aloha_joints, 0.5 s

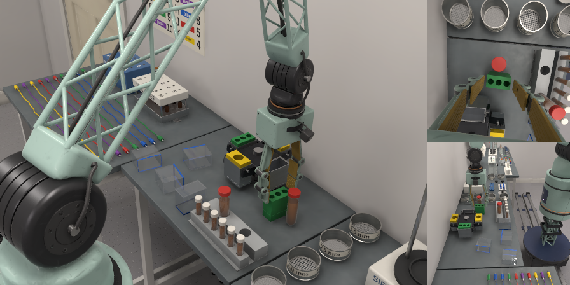R joints -13 42 122 0 15 -74, 654 144 93, 0 0 -100, -100 5 0, 82. Torso joints 155. Camera -90 -620 913, 48 69 -54, 82 -57 1
[-0.228, 0.742, 2.131, -0.003, 0.269, -1.293, 0.47, 0.155]

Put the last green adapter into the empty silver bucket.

[-0.227, 0.751, 2.133, -0.002, 0.256, -1.294, 0.47, 0.155]
